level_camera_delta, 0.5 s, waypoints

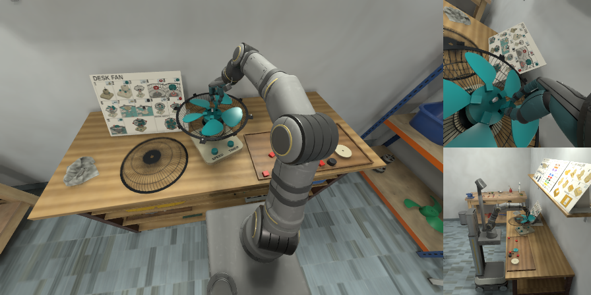R -20 377 536, 0 100 -1, -79 0 62, 4, tips 17 27 105, 19 49 106, 5 38 53. Base. Head -9 53. Camera 607, 0 79 61, 100 0 0

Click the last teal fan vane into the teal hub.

R498505501510506481496t503517494i497482492m500500500
